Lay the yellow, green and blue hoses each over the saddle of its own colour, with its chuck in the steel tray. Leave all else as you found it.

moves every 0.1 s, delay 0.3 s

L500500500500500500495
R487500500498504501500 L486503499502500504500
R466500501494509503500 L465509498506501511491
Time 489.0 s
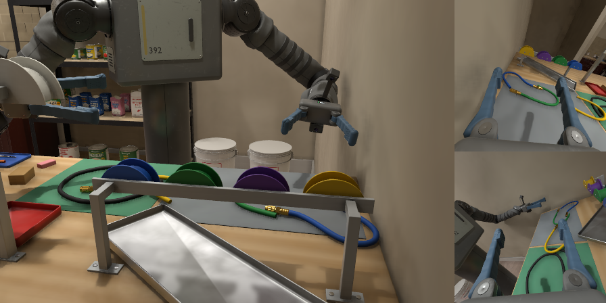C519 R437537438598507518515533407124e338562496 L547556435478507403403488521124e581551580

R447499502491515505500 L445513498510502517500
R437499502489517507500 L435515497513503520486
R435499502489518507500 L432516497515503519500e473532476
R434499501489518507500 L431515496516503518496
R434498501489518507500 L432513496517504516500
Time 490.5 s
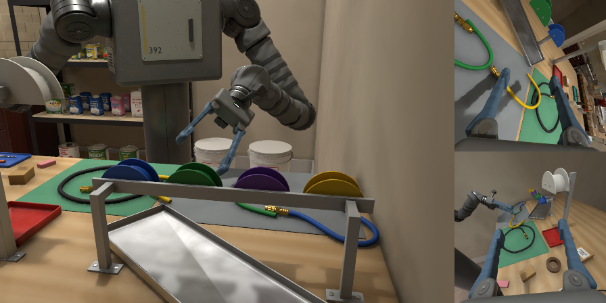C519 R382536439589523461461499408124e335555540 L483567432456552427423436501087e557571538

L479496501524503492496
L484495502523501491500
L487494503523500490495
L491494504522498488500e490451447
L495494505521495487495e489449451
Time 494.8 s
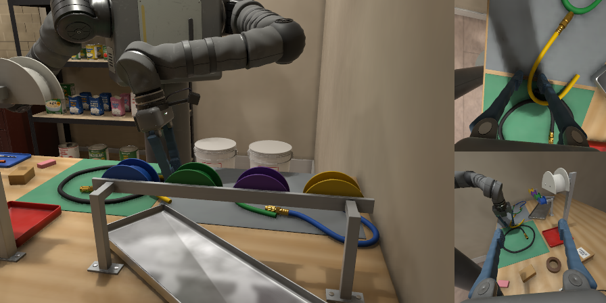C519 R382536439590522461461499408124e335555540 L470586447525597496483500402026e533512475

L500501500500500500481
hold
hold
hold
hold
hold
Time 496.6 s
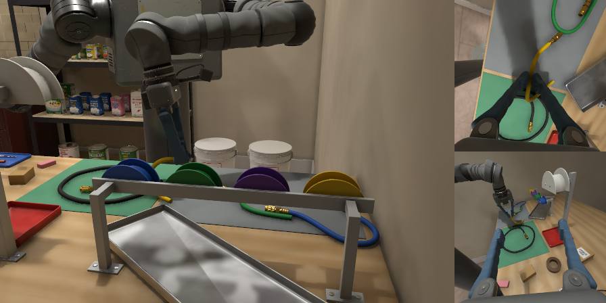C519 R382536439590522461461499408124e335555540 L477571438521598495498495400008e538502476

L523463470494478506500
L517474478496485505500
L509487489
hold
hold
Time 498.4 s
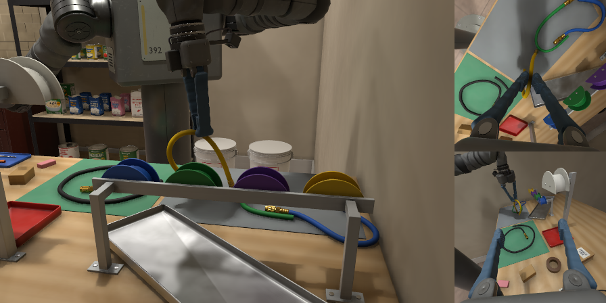C519 R382536439590522461461499408124e335555540 L488553423513599492534488407008e546490479

L506447493496486503500e502465506
L506443493495481504500e502462507
L508445491495478505500
L510446489495478505500
L512449486495477505500
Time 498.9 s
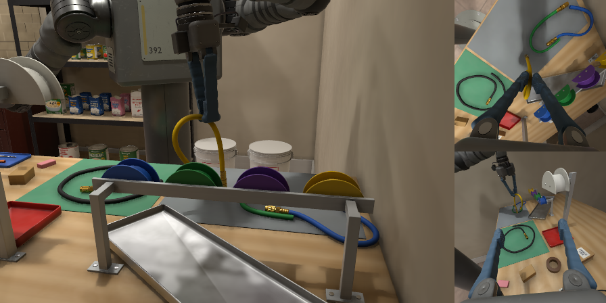C519 R382536439590522461461499408124e335555540 L492543419512599490542486410008e548484480

L514452484494477505500
L515457482494477506500
L515461482494478506500
L515466481494478506500
L515470481494478505500
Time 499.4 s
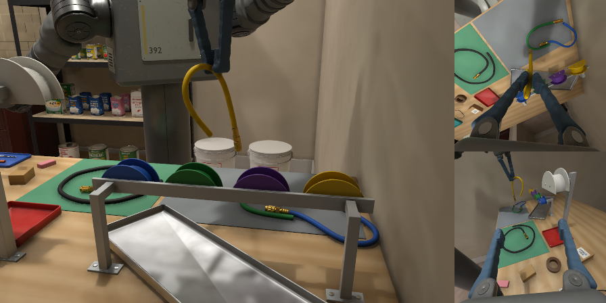C519 R382536439590522461461499408124e335555540 L497519414508599486572484432008e547467485

L515475481494477505500
L515480481494477505500
L515486481493477505500
L515491481493478505500
L515496480493478505500
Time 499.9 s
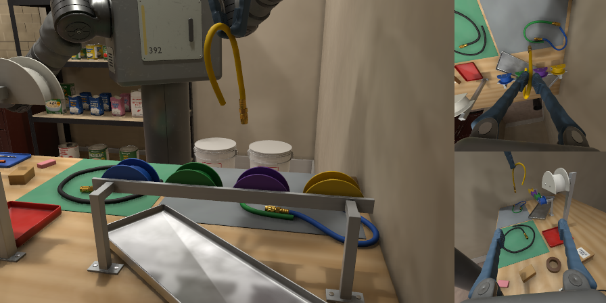C519 R382536439589522461461499408124e335555540 L503506406505598480591487460008e545460487

L515498480494477505500
L514500480494477505500
L514500480494477505500
L515500480494478505500
L515500479493478505500
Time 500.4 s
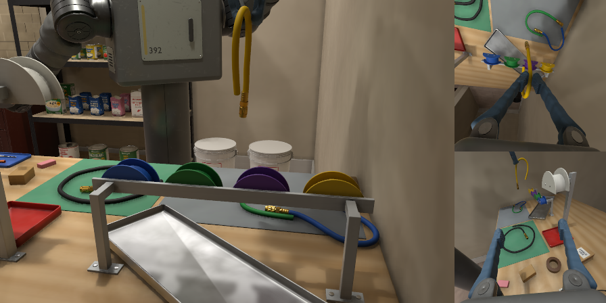C519 R382536439589522461461499408124e335555540 L509503399506596474599491490008e545459487

L514500479493478505500
L514501479493477505500
L515500479494477506500
L515500479494477505500
L515500479494477505500
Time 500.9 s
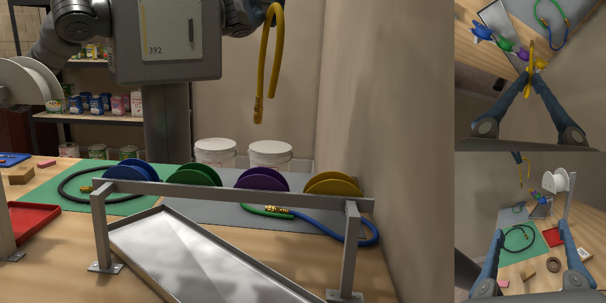C519 R382536439589522461461499408124e335555540 L516503389509594467596500526008e542460485

L515500479493478505500
L515500479493478505500
L515500479493477505500
L513500480494477505500
L512499482494477505500
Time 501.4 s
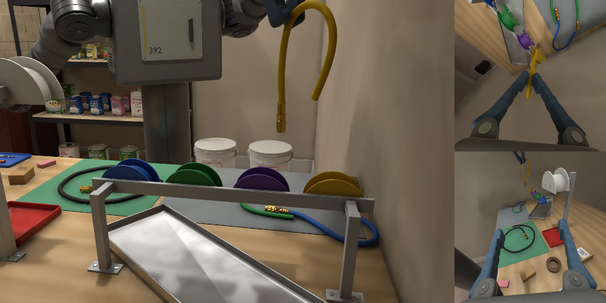C519 R382536439589522461461499408124e335555540 L522503380513592463582511556008e536462482

L511499484493478505500
L509501487493478505500
L507507489494481504500
L504512492496485503500
L503511495
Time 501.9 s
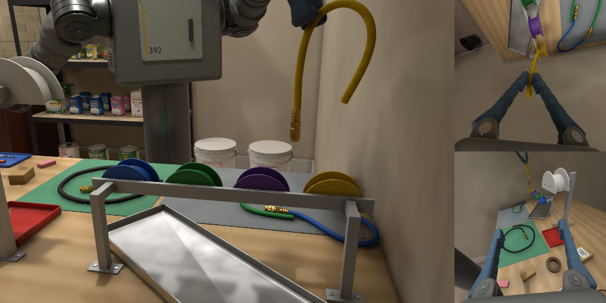C519 R382536439589523461461499408124e335555540 L528503373519590460558522578008e527465479

L501506498499496501500
hold
hold
hold
hold
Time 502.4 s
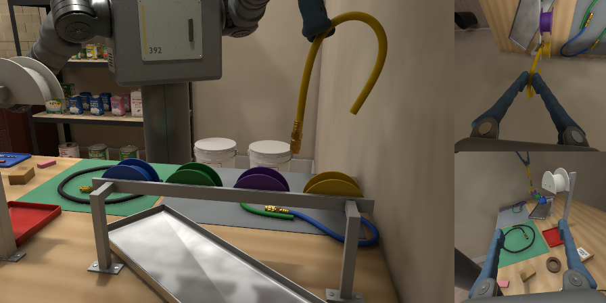C519 R382536439590522461461499408124e335555540 L529506370522589460544528585008e525467477

hold
hold
hold
hold
hold
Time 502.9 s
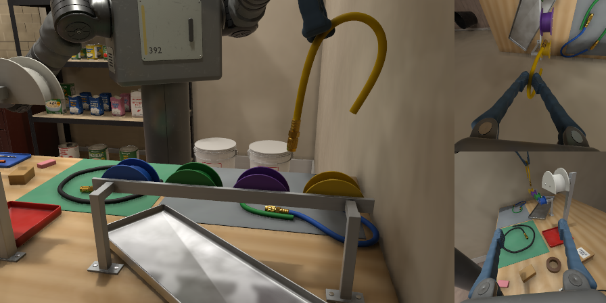C519 R382536439590522461461499408124e335555540 L529506370522589460543528586008e525467477

hold
hold
hold
hold
hold
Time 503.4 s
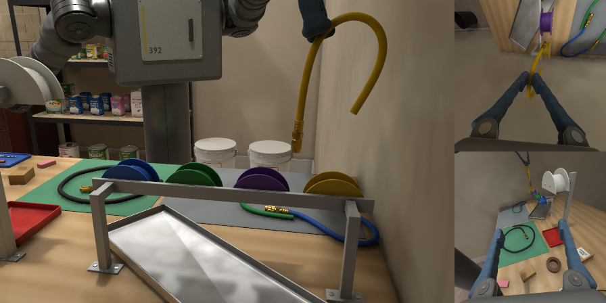C519 R382536439590522461461499408124e335555540 L529506370522589460543528586008e525467477

hold
hold
hold
hold
hold
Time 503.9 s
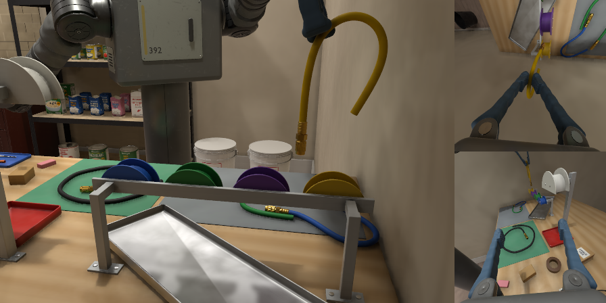C519 R382536439590522461461499408124e335555540 L529506370522589460543528586008e525467477

hold
hold
hold
hold
hold
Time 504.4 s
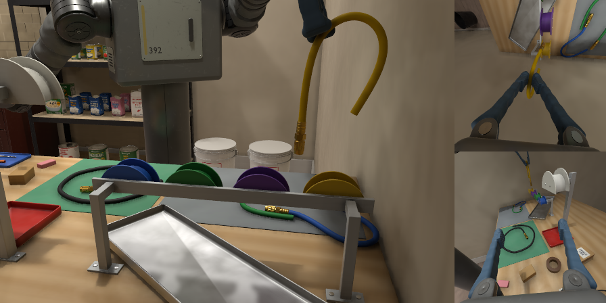C519 R382536439590522461461499408124e335555540 L529506370522589460543528586008e525467477

hold
hold
hold
hold
L500501500
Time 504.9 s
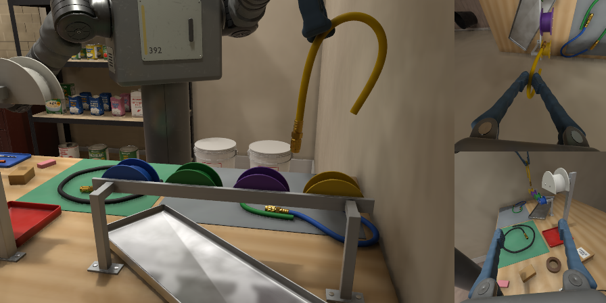C519 R382536439590522461461499408124e335555540 L529506370522589460543528586008e525467477

L500507500498497502500
L501515500497495503500
L505527499
L509537499500497500500
L513544499501499498500e515515499
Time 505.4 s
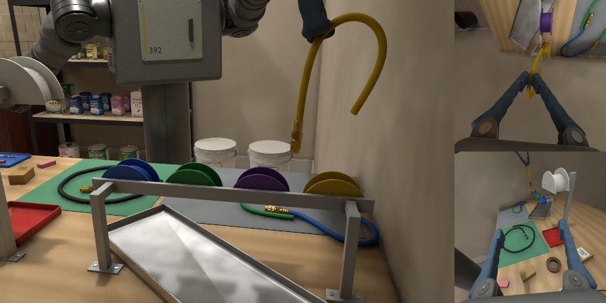C519 R382536439590522461461499408124e335555540 L529507370522589459542529586008e528467478

L516545498501500497500e513516499
L517545498501502497500e514517499
L516544497501503498500e514519499
L506542499501504504500
L493538500502504510500
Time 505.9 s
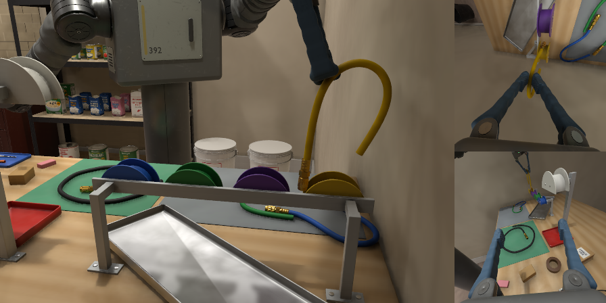C519 R382536439590522461461499408124e335555540 L533523370524588459539529587008e534473478

L484535501503504514500
L482532501503504516500
L483530501503503517500
L486526500503501516500
L490518500503500512500
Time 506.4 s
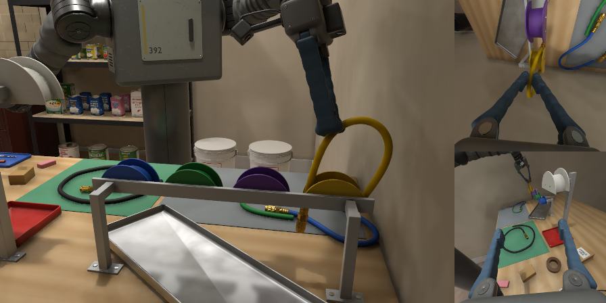C519 R382536439590522461461499408124e335555540 L534539369516591461541530586008e538480477

hold
hold
hold
hold
hold
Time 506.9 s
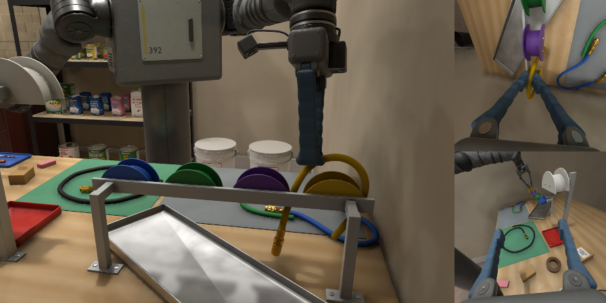C519 R382536439589522461461499408124e335555540 L529548369497593464537534587008e538488476

hold
hold
L500500500
hold
L500500500500500500514
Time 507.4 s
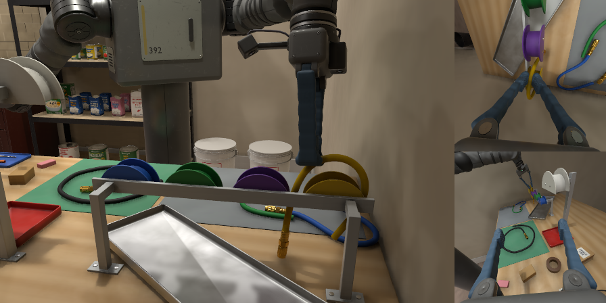C519 R382536439590522461461499408124e335555540 L529548369497593464536534587008e538488476

hold
hold
hold
hold
hold
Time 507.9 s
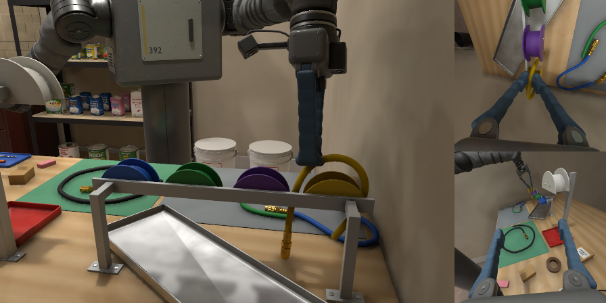C519 R382536439590522461461499408124e335555540 L529549369497593464536534587009e538488476

L500495502
L501487506
L503480513500500500503
L504477521
L506479529500500500500e542473523
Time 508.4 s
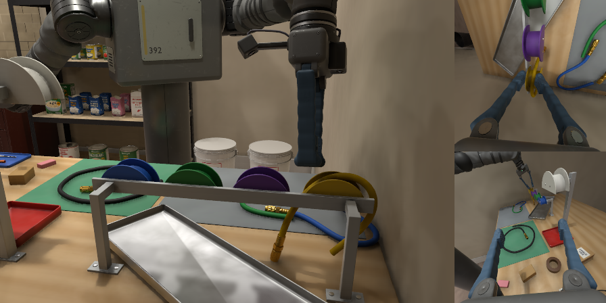C519 R382536439590522461461499408124e335555540 L528548370497593464536534587022e539487476

L507481537
L506488535499501497504
L502498525497503491500
L498508512495505486500
L496513505493506482500
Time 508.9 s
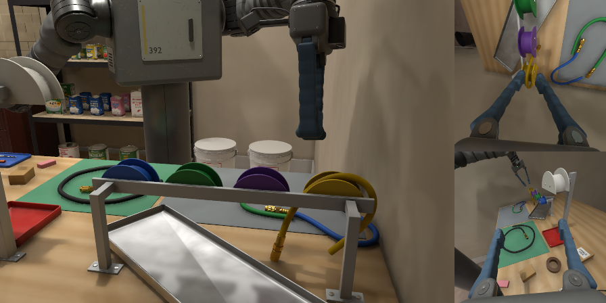C519 R382536439590522461461499408124e335555540 L530540378497593464536535586025e552479483

L497515503492506481503
L497515503491507481500
L496515503491507482500
L496515503491508482500
L497512503496517479500
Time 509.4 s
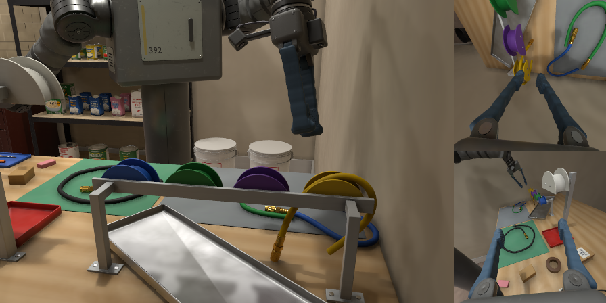C519 R382536439590522461461499408124e335555540 L530542385515588455550533580029e558473488

L497507502504532472500
L499503501513545466500e498498499
L500501500518553462500e498497500
L500500500519555460500
L500500500520556460500
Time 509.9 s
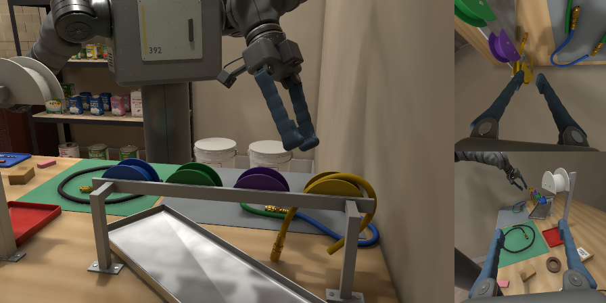C519 R382536439590522461461499408124e335555540 L529547386528578444577517561029e557472488

L500500500520556460500
L500500500520555460500
L501500500520555460500
L500500500519556460500e498498500
L500500500520556460500
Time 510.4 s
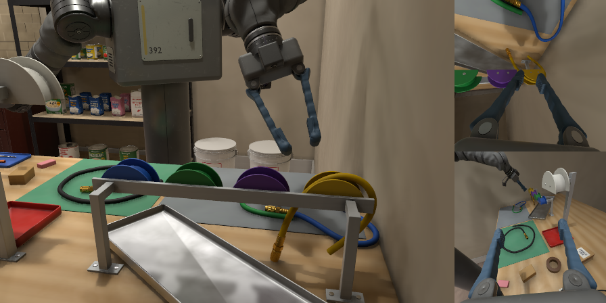C519 R382536439590522461461499408124e335555540 L529548386528578444592462493029e556472488

L500500500520556460500
L500500500520556460500
L500500500520556460500
L500503501515547463500
L498509502505532470500e497499498
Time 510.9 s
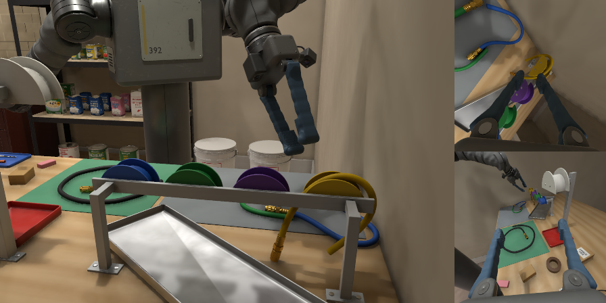C519 R382536439590522461461499408124e335555540 L529548386528578444524438425029e556471488

L497515503496519476500
L495517503491513481500
L495518503489511483500
L495519503489511484500
L495520502489512485500
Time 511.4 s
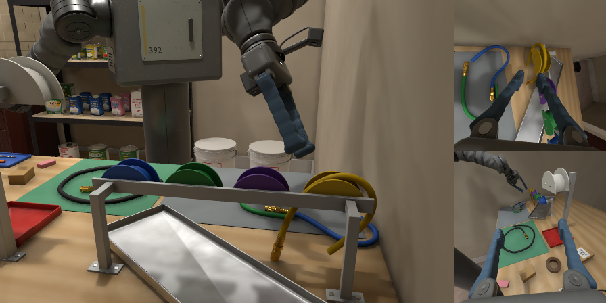C519 R382536439590522461461499408124e335555540 L529550387531573440449459424029e556472488

L494520501489512485500
L494520500489513485500e507534497
L493520498488513485500e509540498
L494520496488513485500e509543500
L493520494488513486500e507543501
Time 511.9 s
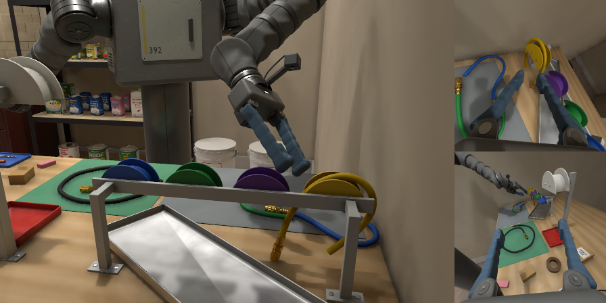C519 R382536439590522461461499408124e335555540 L526559387535553423427464442029e556480485

L492520493489513485500e506545502
L492519491489513485500e505546503
L492518489489512485500e502545504
L491518487488512485500e499543503
L492515489490510487500e497535503
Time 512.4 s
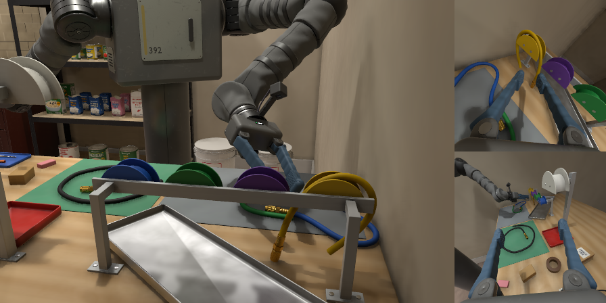C519 R382536439590522461461499408124e335555540 L523567385528532410411474463029e559499485

Le498522502
L497503497497503496500
L500500499
hold
hold
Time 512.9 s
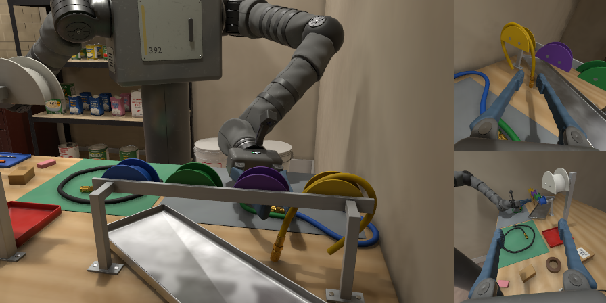C519 R382536439590522461461499408124e335555540 L520573381520516403403487478029e558511486

L499505491503502506500e502501501
L497510482506504511500e502503502
L499512473506504511500
L501510471
L501506478
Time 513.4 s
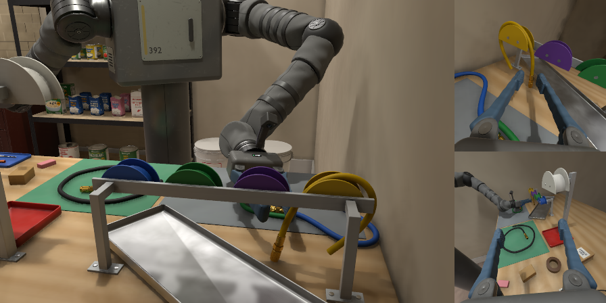C519 R382536439590522461461499408124e335555540 L520574379517518403404483480029e558512487

hold
hold
L500500500500500500471
hold
hold
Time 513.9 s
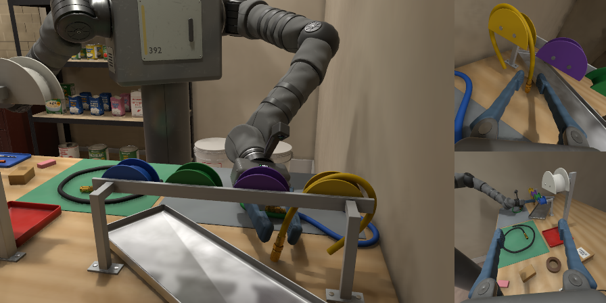C519 R382536439590522461461499408124e335555540 L520577371514522403404478481029e555513485

hold
hold
hold
hold
hold
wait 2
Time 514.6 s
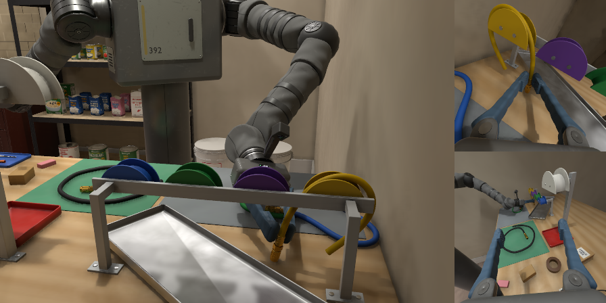C519 R382536439590522461461499408124e335555540 L520577371514522403404478481008e555513485

L498496499500499506500
L495491498499497511500
L491487496499495516500
L488487496498495518500
L485490495498495519500
L484494495498495519500
L481498494499495519500
L479502494499495518500e486510495
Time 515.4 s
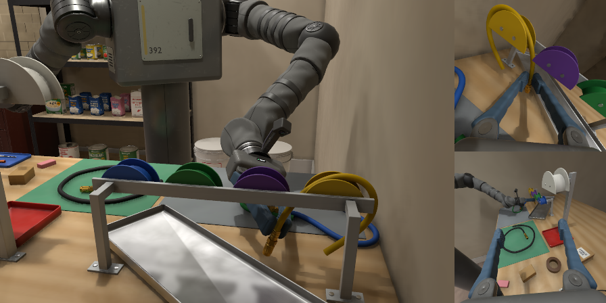C519 R382536439590522461461499408124e335555540 L517573370515523404411461477008e555515485

L481508495500496514500e485512495
L485513495499497509500e485513496
L487518497500499506500
L489518497500499505500
L492513498
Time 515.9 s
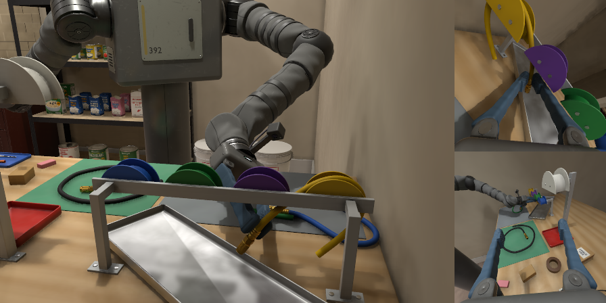C519 R382536439590522461461499408124e335555540 L510573367515526405424441472008e551519484

hold
hold
hold
hold
hold
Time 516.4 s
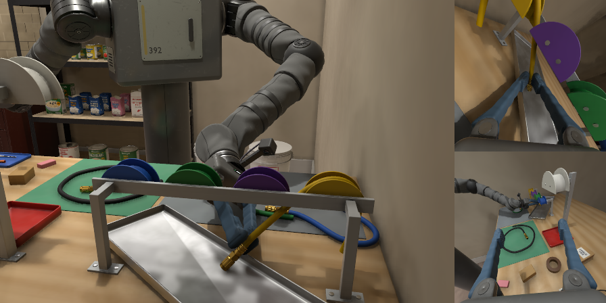C519 R382536439590522461461499408124e335555540 L506578366515526405429436471007e547524483

L500500500501500500510
L499497500501500500539
L500496500
hold
L501498500500500499500
hold
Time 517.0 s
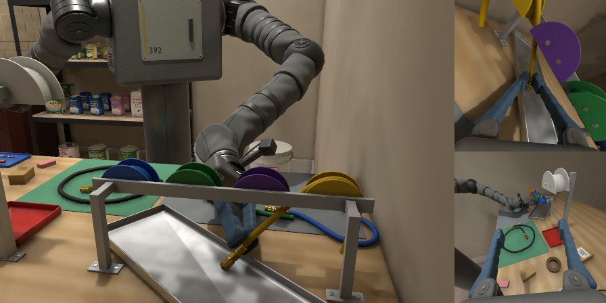C519 R382536439589522461461499408124e335555540 L506578366515527405429436471010e547523483

R500500499 L503507501
L502506501501500500471
L507503504
L512504511
L511502522
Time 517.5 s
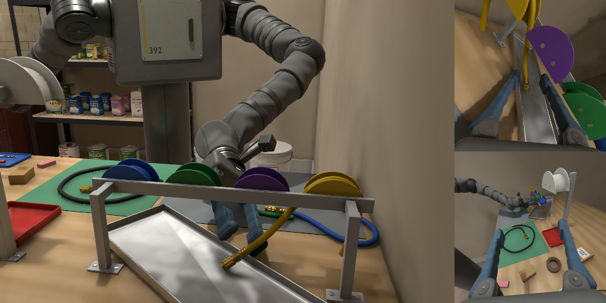C519 R382536439590522462461499408124e335555540 L506577366515526405429436471046e547523483

L504496532
L499482539e529493514
L500472538501500500500e530484514
L509479522507501499500
L518497504514501498503
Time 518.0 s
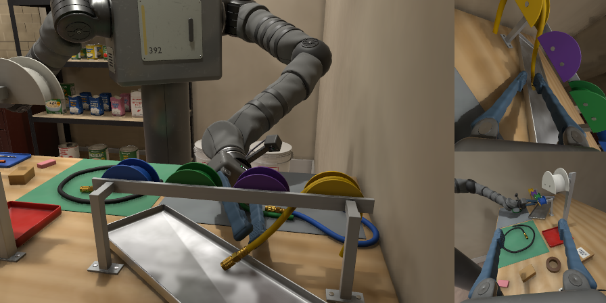C519 R381536439590522461461499408124e335555540 L509578372515527405428436471016e553523487

L525510492520501498500
L527514489523500498504
L529511493523499497500
L529508496523498497506
L530503501523496497500
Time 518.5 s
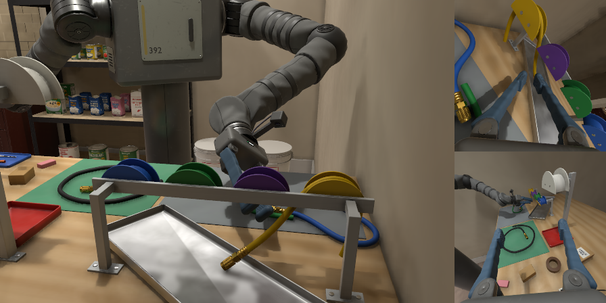C519 R381536439590522461461499408124e335555540 L514574380515541410427443462016e562511489

L531498505523494497500e490459492
L531493510522492496500e488461492
L532489514520490495503
L534488518518487493500
L535488518516485492500
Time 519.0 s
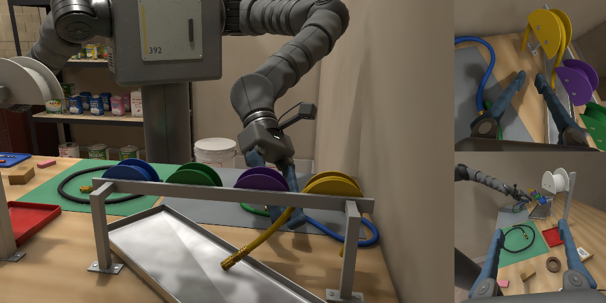C519 R381536439589522461461499408124e335555540 L527576379521567428427462443022e559495486

L538492515514483490500
L541497510512482488503
L545507502510482487500
L545513496508484486500
L533513495506488490500
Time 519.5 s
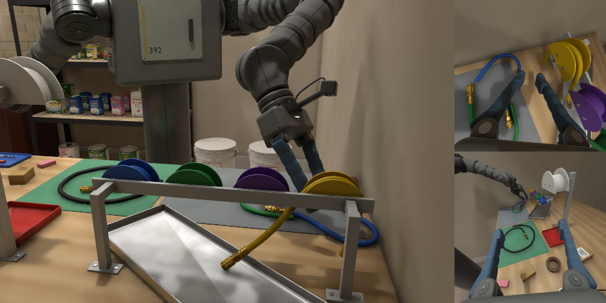C519 R381536439589522461461499408124e335555540 L540572385538577449436482425025e555488484

L517508496
L505502499
hold
hold
hold
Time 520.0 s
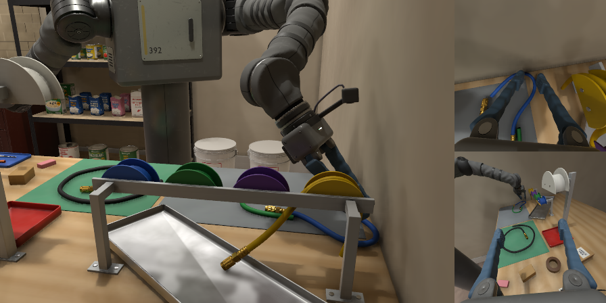C519 R381536439589523461461499408124e335555540 L556575385558575468451500413028e544495478

L498512491
L497522483
L496530483
L497526490
L499517497
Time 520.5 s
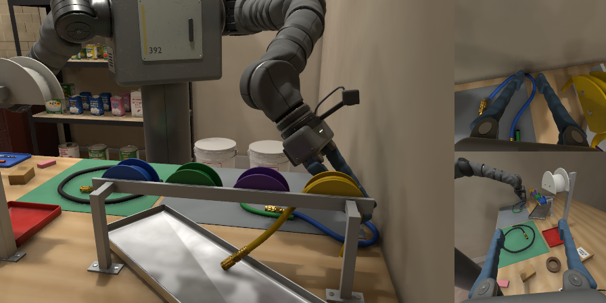C519 R381536439590522461461499408124e335555540 L556577383558575468451500413028e544495478

L500509499
hold
L500501499499501500472
hold
L500500500
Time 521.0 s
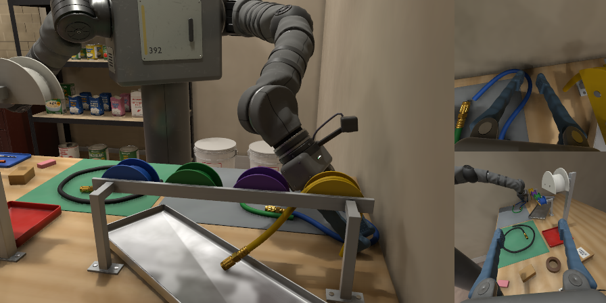C519 R381536439590522461461499408124e335555540 L555585380558575468451500413028e537505476

L500500500
hold
hold
hold
hold
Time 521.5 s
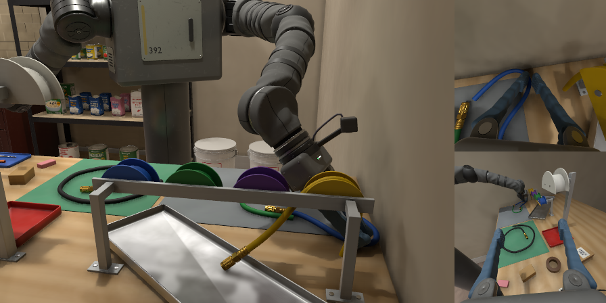C519 R381536439590522461461499408124e335555540 L555585380558574467451500413007e538505476

L497485503e503484500
L494470507
L495453511500501499500
L497447515500502499500
L487447518499507498500
